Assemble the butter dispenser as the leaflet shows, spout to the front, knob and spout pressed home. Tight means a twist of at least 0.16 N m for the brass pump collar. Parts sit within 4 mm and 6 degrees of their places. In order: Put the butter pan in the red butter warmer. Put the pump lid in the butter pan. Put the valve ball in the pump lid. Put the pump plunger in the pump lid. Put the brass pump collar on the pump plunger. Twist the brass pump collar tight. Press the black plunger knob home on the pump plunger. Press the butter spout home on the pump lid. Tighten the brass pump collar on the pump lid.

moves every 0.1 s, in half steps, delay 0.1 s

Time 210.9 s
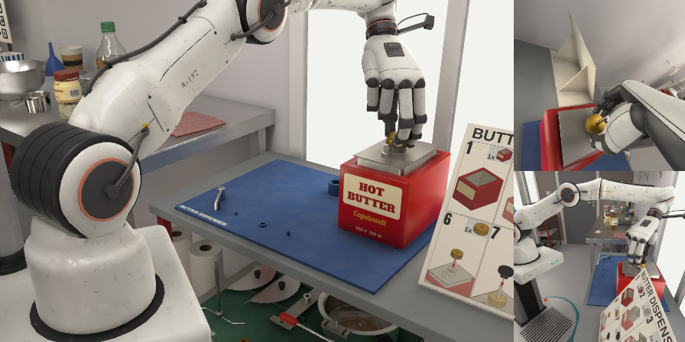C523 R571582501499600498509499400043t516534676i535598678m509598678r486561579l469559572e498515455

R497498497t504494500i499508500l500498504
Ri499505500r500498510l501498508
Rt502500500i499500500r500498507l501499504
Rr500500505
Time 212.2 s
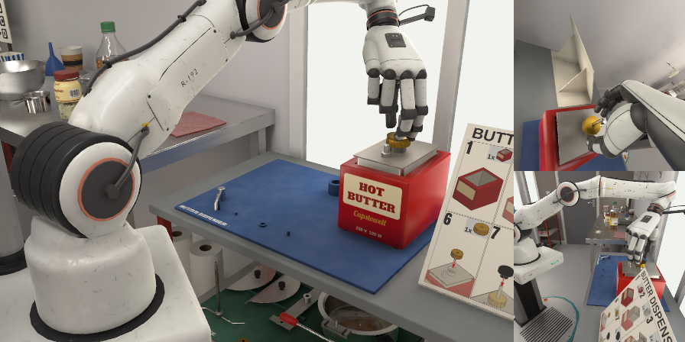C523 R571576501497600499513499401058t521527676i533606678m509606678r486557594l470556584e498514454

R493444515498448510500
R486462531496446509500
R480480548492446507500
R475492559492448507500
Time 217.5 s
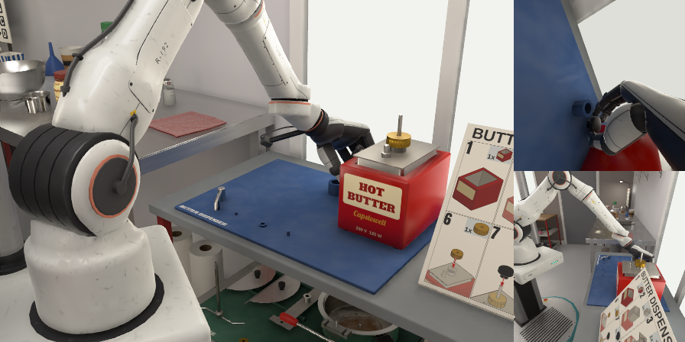C523 R559626532546584473549501587035t522535676i534592678m509590678r486557594l470555584e481498452

Rm500491496r500500496
Rt502522494i498488497m499490496r500500496l501501496
Rm499489496r500500496l501501497
Rt502522495r500500496l501501497
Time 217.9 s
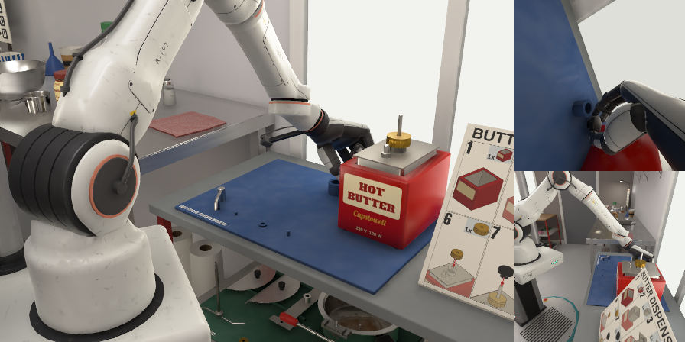C523 R559626532546584473549501587032t521537676i534592678m509590678r486557588l470557579e481498452

Rt502523494i498487496r500501496l500501497
R499494497t503524494m500489496r499501496l500501497
R499478497t503525493r499501496l500501497
R499456497502496501500i498486496r499501497l500501497
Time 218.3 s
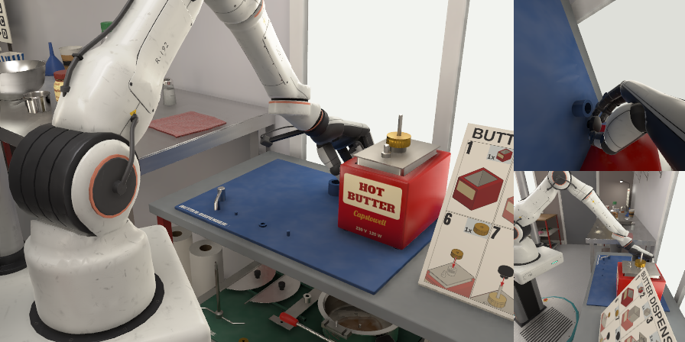C523 R559625532546584472549502587032t521537676i534592678m509589678r486558583l470558575e481498452

R497430501502486505500t503527492m500488495r500502498
R497414501503476508500t503529492i498485496m499487495r500502498l500501499
R498424499503476508500t503530491i498484495m499486494
R499446497501482507500r499502499
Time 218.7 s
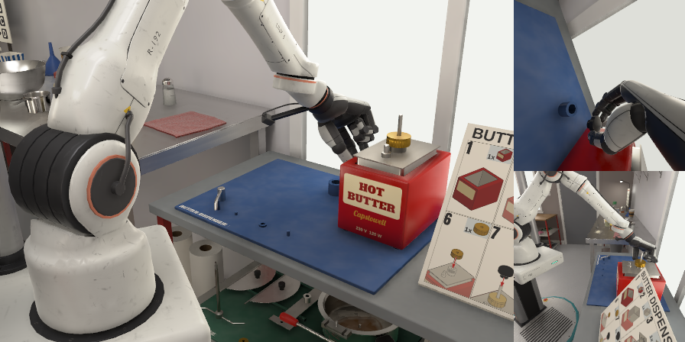C523 R559611533547586480538501593032t522537676i534592678m509589678r486560580l469560572e479490445

R498456499501486507500
R498456499502488505500
R498456499502486505500
R499460497502486505500
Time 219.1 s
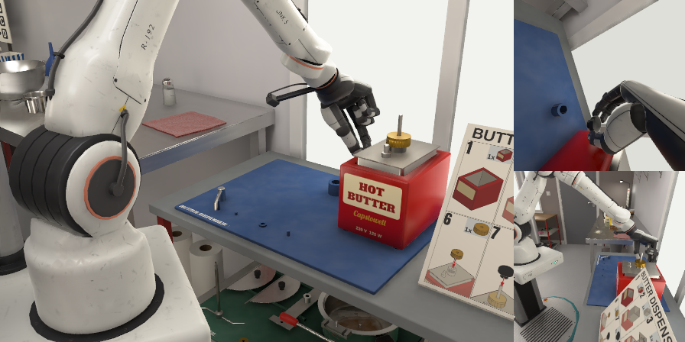C523 R558601534545588485527502596032t522537676i534591678m508589678r485561580l469560572e477486438

R502462496502488505500
R501462498500488504500
R501462498500488504500
R500462496502488505500
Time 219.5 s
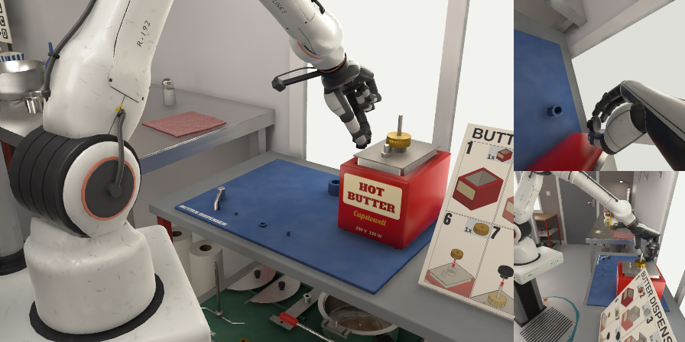C523 R559595534544589490518502598032t522537676i534591678m508589678r485561580l469560572e477483434

R501462494502486505500
R503456488501484507500
R507454481500480509500
R507450479500478509500
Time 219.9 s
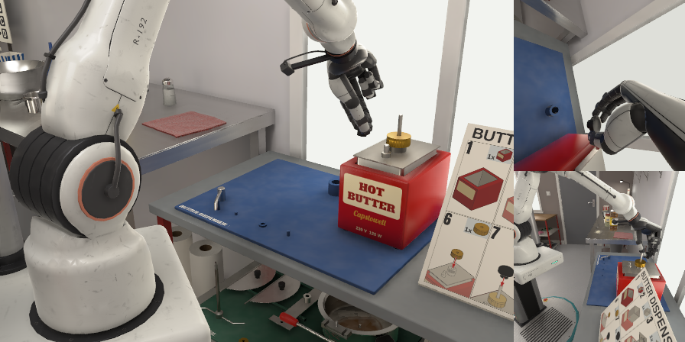C523 R559585533541591496506502600032t522537676i534591678m508589678r485561580l469560572e477481430

R509450476500478509500
R519442460499472511500
R528436440499464513500
R536438422498462514500
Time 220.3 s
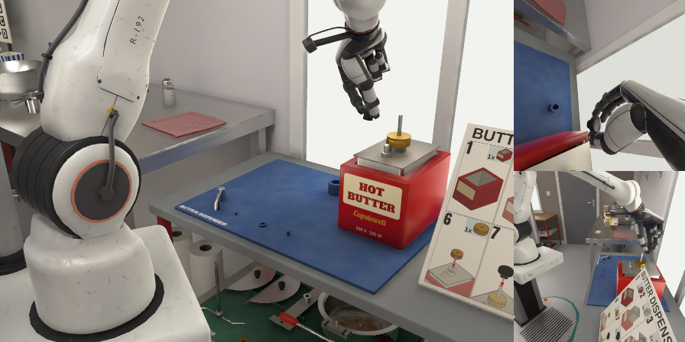C523 R562574527535594504485502599032t522537676i534591678m508589678r485561580l469560572e478479425

R540450413497462516500
R541458411495464515500
R540462413493466515500
R529482432494476513500
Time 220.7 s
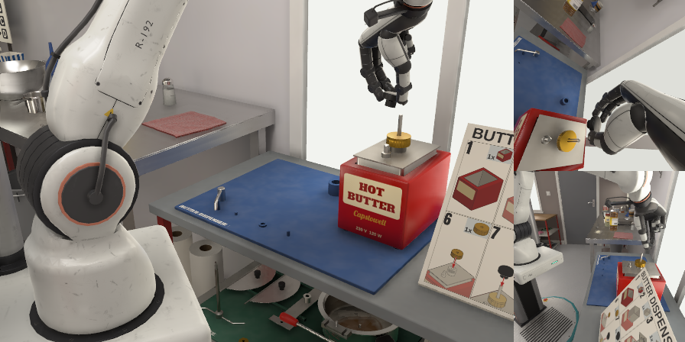C523 R570563510525596512457500591032t522537676i534591678m508589678r485561580l469560572e486481420

R519506454496486509500
R508516477496494505500
hold
R498500495
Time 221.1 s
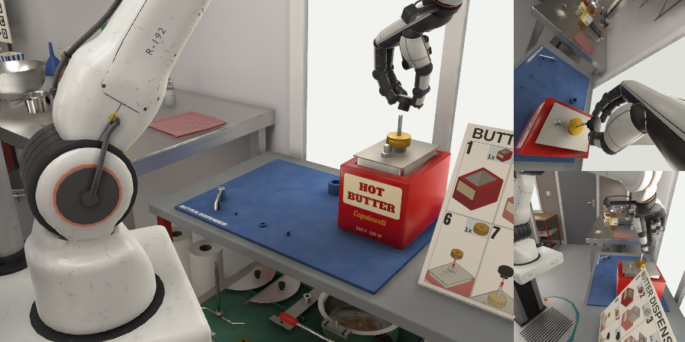C523 R573563503519597513448499586032t522537676i534591678m508589678r485561580l469560572e493484419

R498498495497500501500
Rt504530491m500487495
hold
R499500497
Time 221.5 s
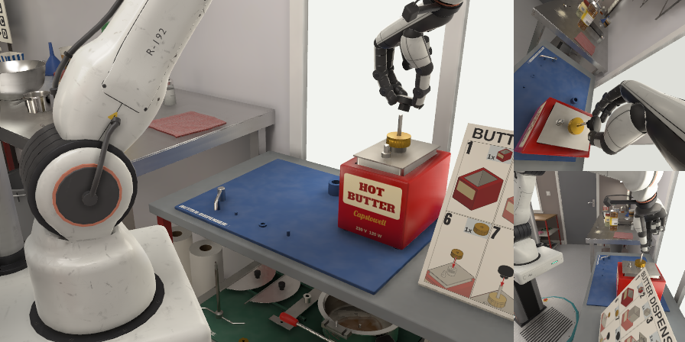C523 R573563502519598512448500586032t522537676i534591678m509589678r485561580l469560572e493485419

R498504499
R498508499
R498510499
R499510497
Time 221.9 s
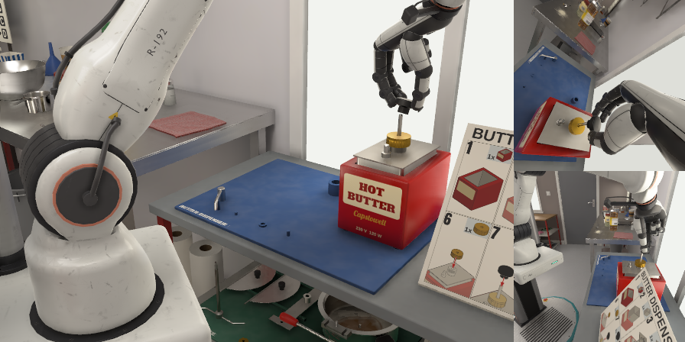C523 R573565503519598511449500586032t522537676i534591678m509589678r485561580l469560572e494485419

R495506496
R493504492
R491504491
R491506491502500496500
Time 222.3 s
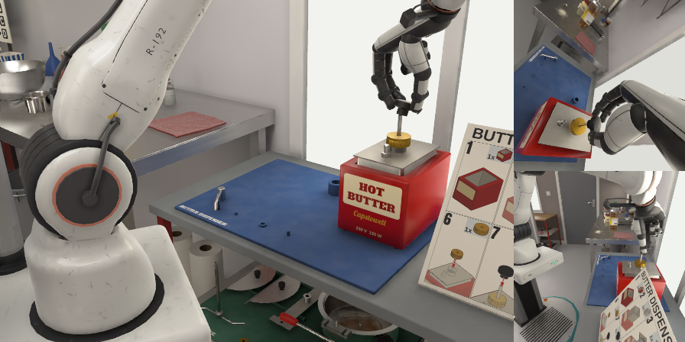C523 R573565502519597512449500586032t521537676i534591678m509589678r485561580l469560572e493485419

R490500493506500487500
R488500492512500479500
R487502490515500472500
R489502490515500472500
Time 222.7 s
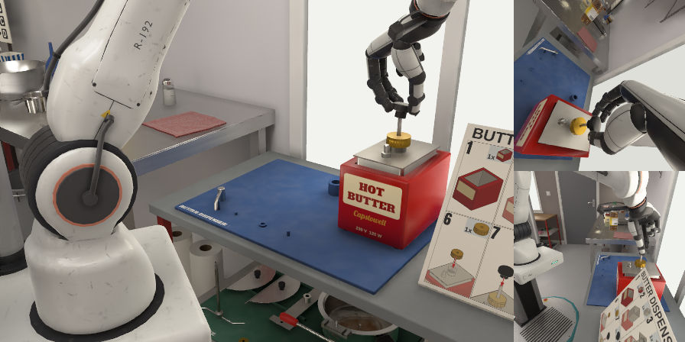C523 R571566502529594517449500586032t522537676i534591678m509589678r485561580l469560572e487480416

R488500492514500474500
R491502491513500477500
R494500493509500486500
hold
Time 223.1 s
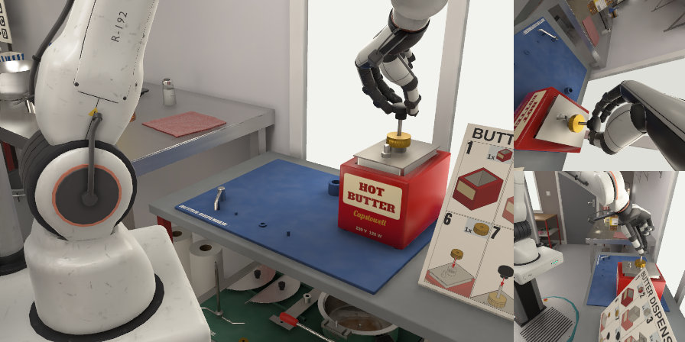C523 R570567501546585526449501586032t522537676i534591678m509589678r485561580l469560572e477475411

hold
R499508497
R499516497
R499518497
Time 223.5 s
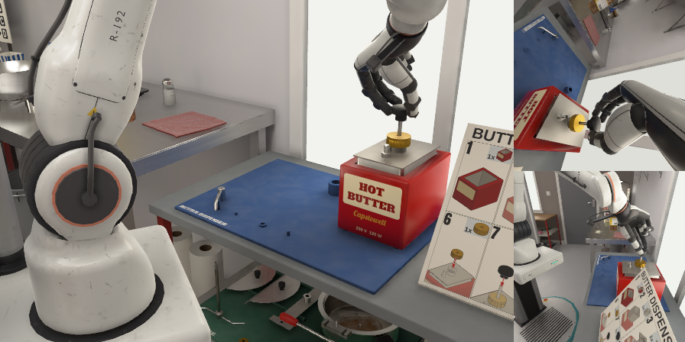C523 R570568501546584527449501586032t522537676i534591678m509589678r485561580l469560572e477474410

R497526497
R497532497
R499536497t503530491
R499536497
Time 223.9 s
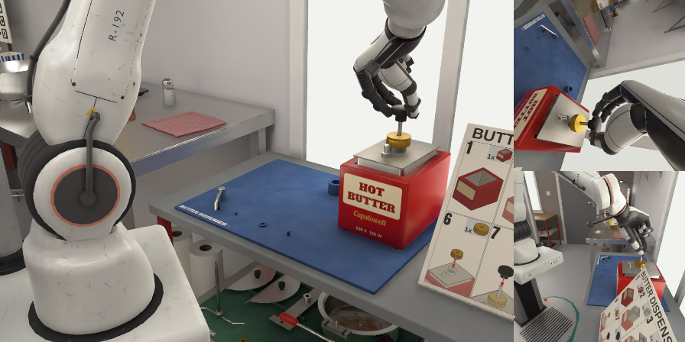C523 R570569501548584528449500586031t519537676i534591678m509589677r485561580l469560572e477474410

hold
Ri498491497m500484494
hold
R497514497
R497500497
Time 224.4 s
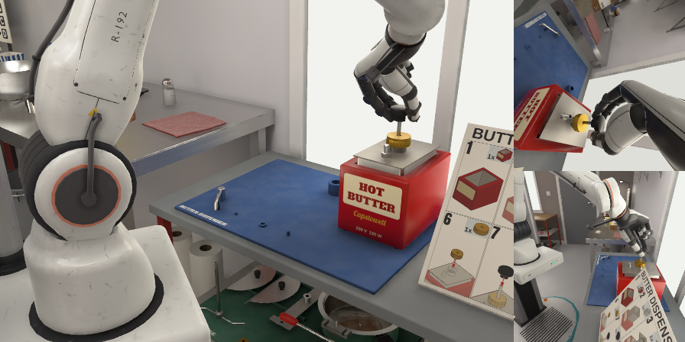C523 R570571501548584527449501586027t516539675i533584676m509591678r485561580l469560572e478475411

R497484497
R496462498
R495442497
R495444497
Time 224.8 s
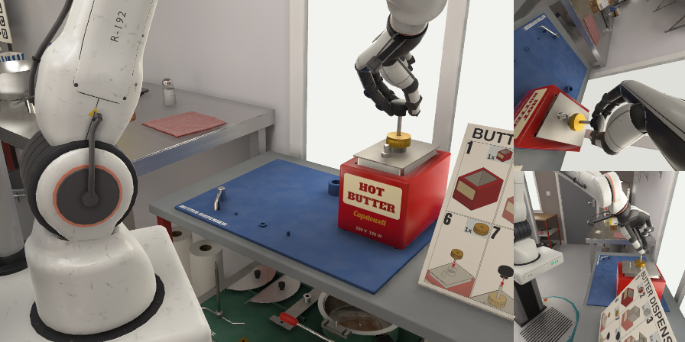C523 R570566501547584527449501586028t518539676i533586676m509591678r485561580l469560572e477474410

R496454498
R498466499t505528492i498491497
R496474498
R496486498
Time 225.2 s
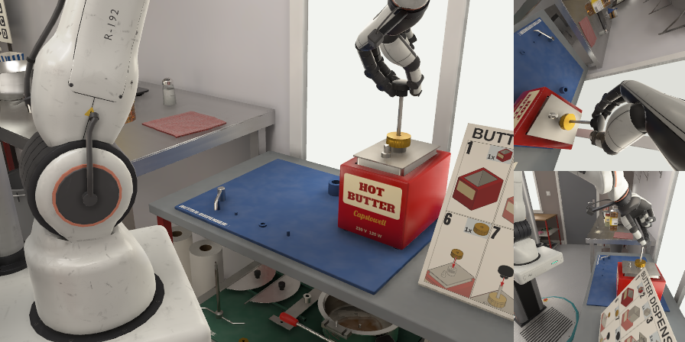C523 R570558501547584527449501586028t518539676i533586676m509591678r485561580l469560572e474473409

hold
hold
Rt504527492
R499496497
R497514497
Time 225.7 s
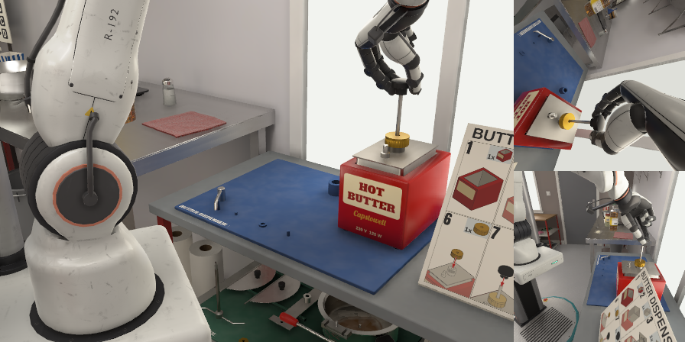C523 R570557501547584527449501586028t518539676i534586677m509591678r485561580l469560572e474473409

R497534497
R497552497
R498556499
R496546498t503527492
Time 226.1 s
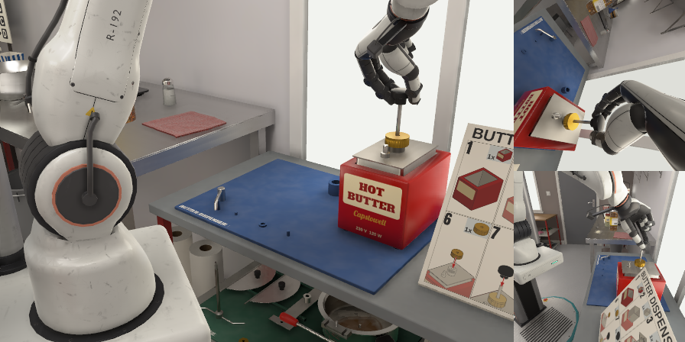C523 R570564501547584527449501586028t518539676i534586677m509591678r485561580l469560572e476474410

R497532497
R497512497
hold
hold
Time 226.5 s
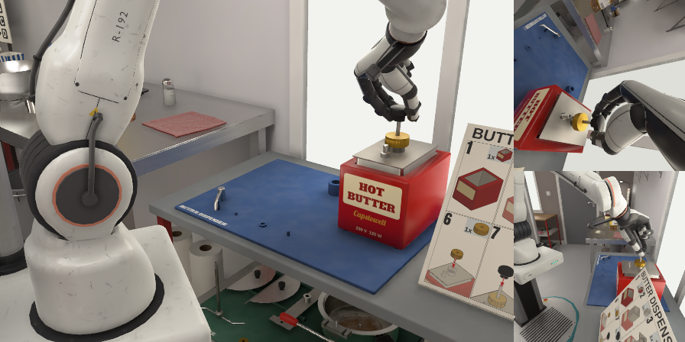C523 R570571501547584527449501586028t517539675i533586676m509591678r485561580l469560572e478475411

hold
Rt501514497i499496499m500491497
Rt501500500i500499500m500499500
Rt500499500i500501500m500501500
Rt500499500i500502500m500502500
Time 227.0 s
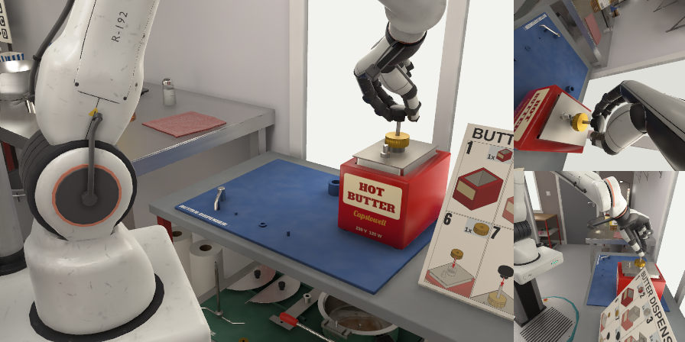C523 R570571501547584527449501586030t517538676i534586677m509592678r485561580l469560572e478475411

Rt500499500i500503500m500502500
Rt500498500i500503500m500502500
Rt502492500i500511501m500510499r500499502l501497503
Rt503488500i500517501m500513499r500497509l500498504
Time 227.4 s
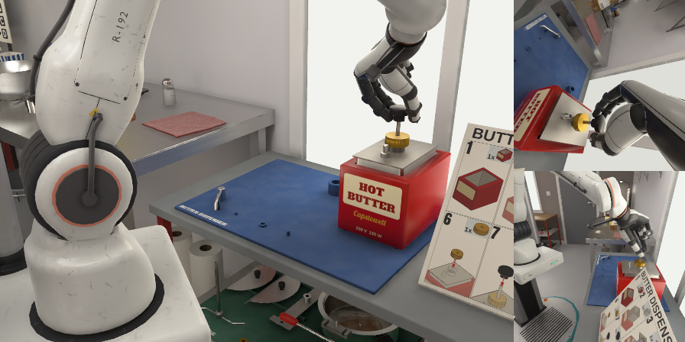C523 R570571501546584527449501586036t516535676i534590677m509595679r485561580l469560572e478475411

Rt504491501r500499507l501497508
Ri500508500r500499503l500499505
Rt502500500r500500503
Rt501501500l501500502
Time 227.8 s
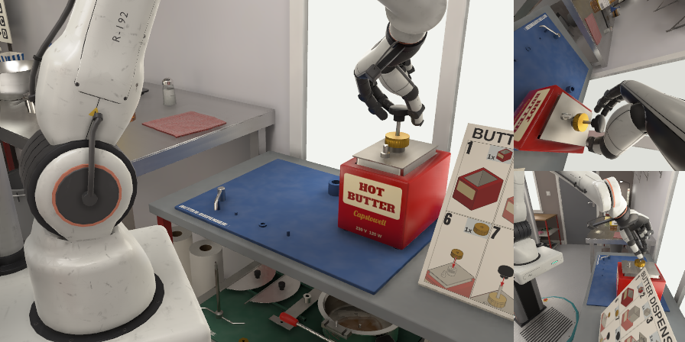C523 R570571501546584527449501586061t521525677i534606678m509607678r486559587l469556580e478475411

R499490497r500500503l501500502
R499476497r500500503l501500502
R501458498r500500503l500500502
R509444500r500499502
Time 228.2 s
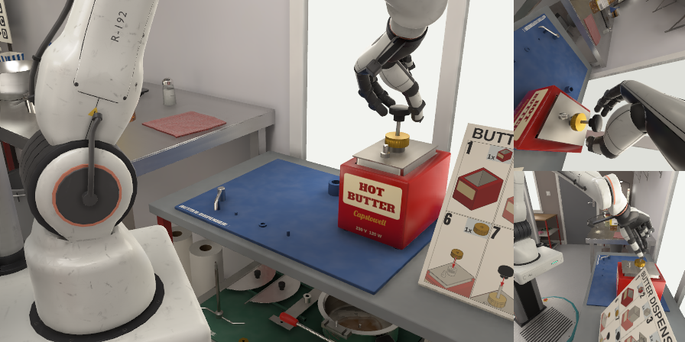C523 R570568501546584527449501586060t521526677i534607678m509608678r486558591l469556582e477475411

R515444500r500499502l501499502
R518456499
R512472499
R505488498
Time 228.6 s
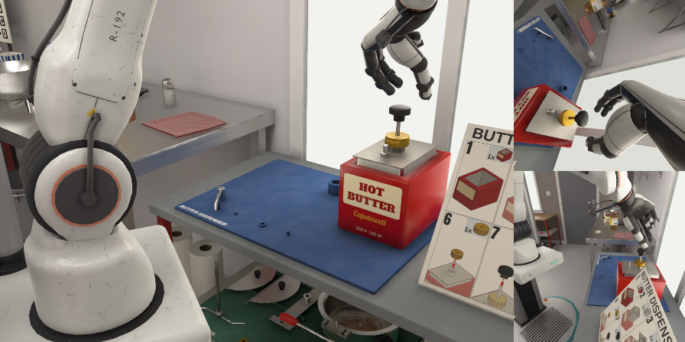C523 R574558501546584527449501586060t521526677i534607678m509608678r486557594l470555585e477474410

hold
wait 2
Rt500499500i500503501m500499500
Rt500490502i498513503m499487495
Rt500476502i494522502m498465471
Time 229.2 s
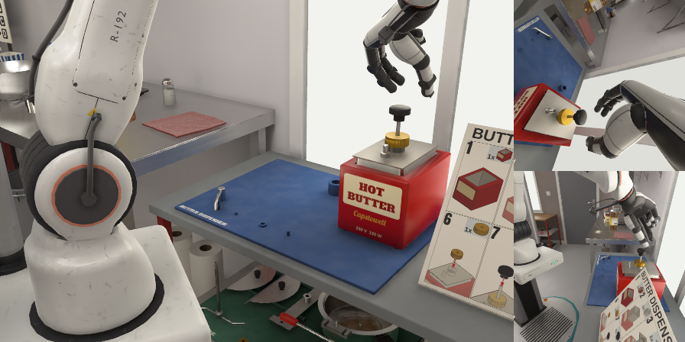C523 R574557501546584527449501586061t521526677i534608678m509607678r486557594l470555585e477475410

Rt500468500i493531499m499458442
Rt501473497i492526496m501473446
Rt500483497i493516496m501494468
Rt500492498m501497488
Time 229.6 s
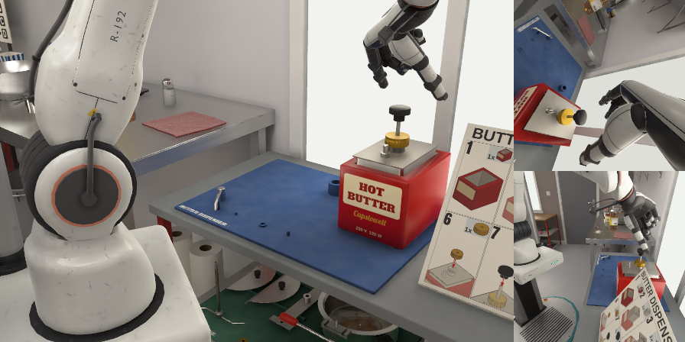C523 R574557501546584527449501586089t521492677i526642678m508562621r486557594l470555585e477474410

Rm501499492
hold
R491498500501504503500t500507501i500495502m500501497
R479502503501512507500t500512501i500489502
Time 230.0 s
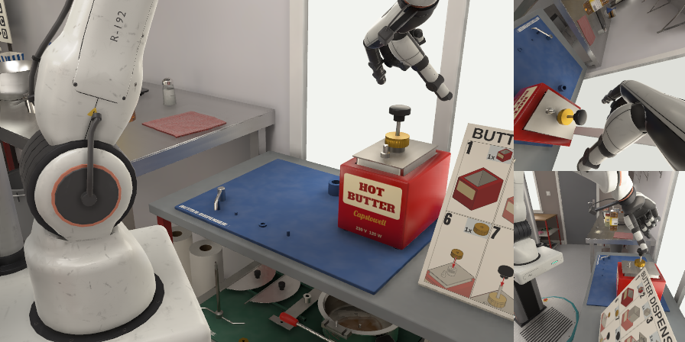C523 R574557501546584527449501586099t521485675i521649676m509561607r486557594l470555585e477475410

R459506507501524512500t500512501i500490502
R443510513501534518500t500512500i500490500
R432510517501540522500t500512500i500489500
R428512517502544525500t500511500i500490500
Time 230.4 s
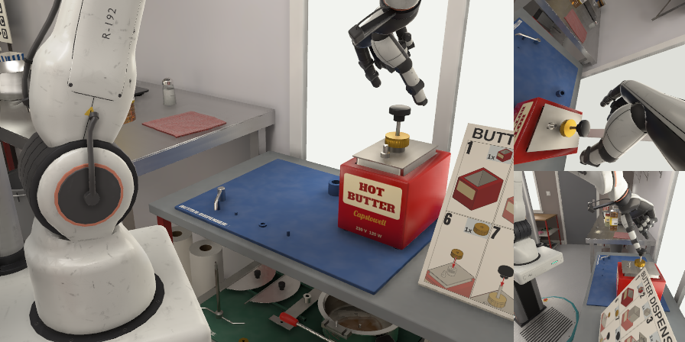C523 R566559503542589520464496593078t521500677i521636679m509562606r486557594l470555585e471472409

R424514516502546525500t500512500i500489500
R424514516504546524500t500511500i500490500
R429514515507544523500t500510500i500490500
R430514514507542523500t500509500i500489500
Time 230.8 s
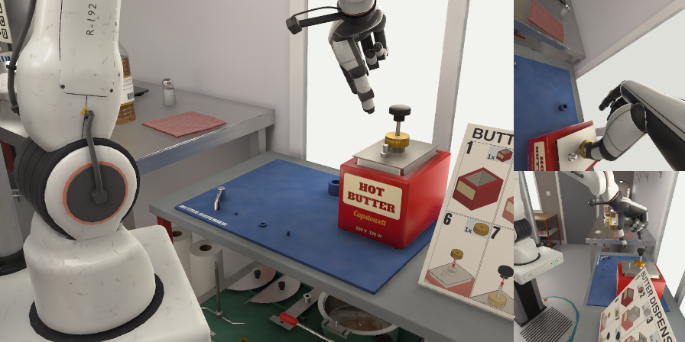C523 R550563506529595508500492600055t521515677i521620678m509562606r486557594l470555585e461470406

R434512514506540520500t500509500i500489500
R439512512507536519500t500509500i500488500
R443512509508534517500t500509500i500487500
R447512509508532515500t500509500i500494500
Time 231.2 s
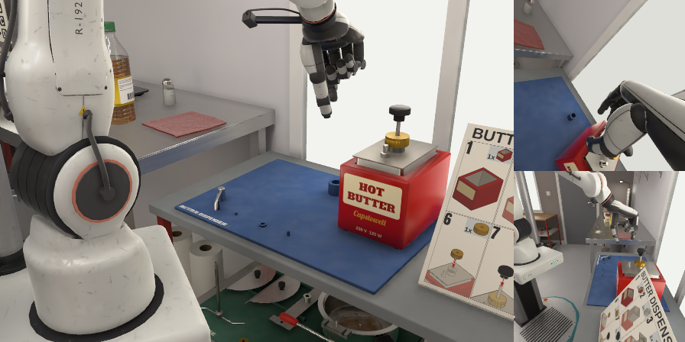C523 R535567509516599506531490594036t521527677i521606678m509562606r486557594l470555585e454469402

R452508509509530513500t500503500i500494500
R455510506508528512500t500504500
R455508506508526512500t500502499i500495499
R457510507509524513500t501509498i501490497m500500497r500500497l500501498
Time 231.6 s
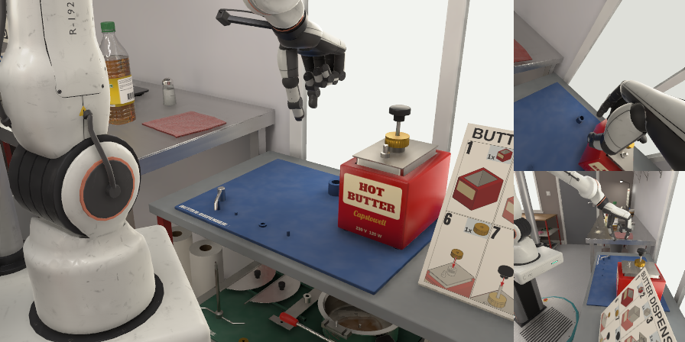C523 R524570511507599509554489584025t521534677i522598679m509562606r486557594l470555585e450468399

R460510506509524513500t500501500i500498500m500501500r500499500l501500500
R460508506508526510500t500503500i500496500m500500499r500500499l500500499
R458508505508526510500t500507499i500493499m500500496r500500496l501500496
R458510505510526511500t499499500i499503500m500500501r500500501l500500501
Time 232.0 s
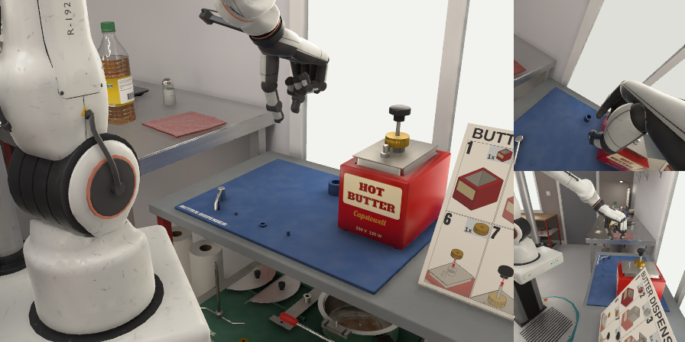C523 R515572513501599515569489571018t522538676i522593678m509562604r486557593l470555584e448468396

R458510505511524510500
R458510505511524510500r500500503
R455512506511528510500
R451514506512532512500
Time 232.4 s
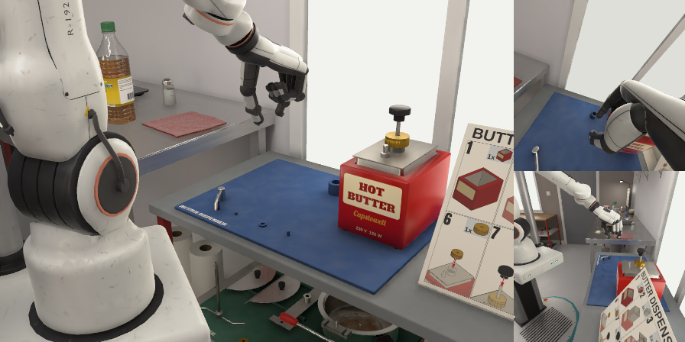C523 R505574515498597523582489556019t521538676i522595678m509562605r486557594l470555585e447468394

R446514508515532511500
R439516509516536512500
R430520509520542514500
R425520509521544512500
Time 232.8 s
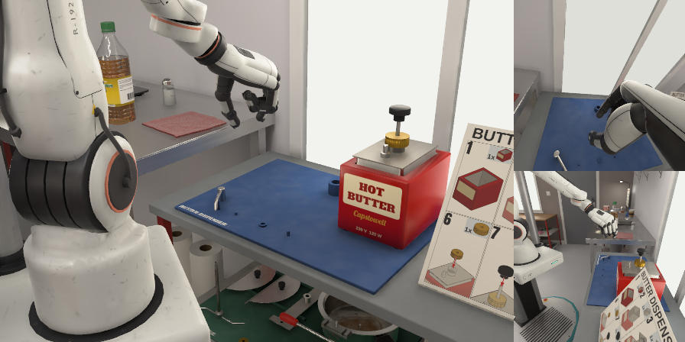C523 R493577518497594534594491532020t521537676i522595678m509562605r486557594l470555585e447468394

R425520509521544512500
R436518510519536511500
R453514507514526509500
R474508503506514505500
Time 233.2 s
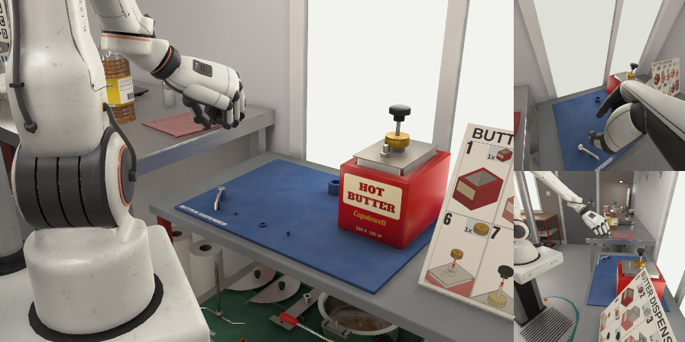C523 R478581521504587549600495500020t521537676i522595678m509562605r486557594l470555585e447468402

R491504500502506505500
hold
hold
hold
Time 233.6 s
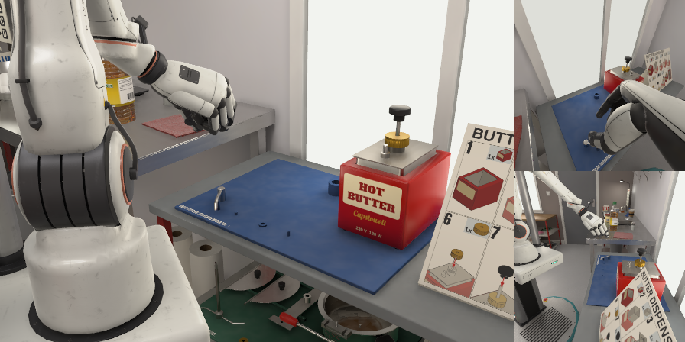C523 R475582522506585552600498492020t521537676i522595678m509562605r486557594l470555585e446468405

hold
hold
R503500499
hold
hold
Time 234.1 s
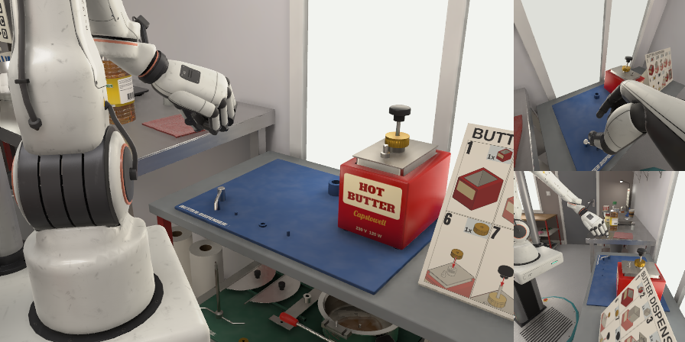C523 R475582522505586551600499492020t521537676i522595678m509562605r486557594l470555585e446468404

hold
R501500498
R501506498e500508500
R501518498e500520500
R501532498e500534500
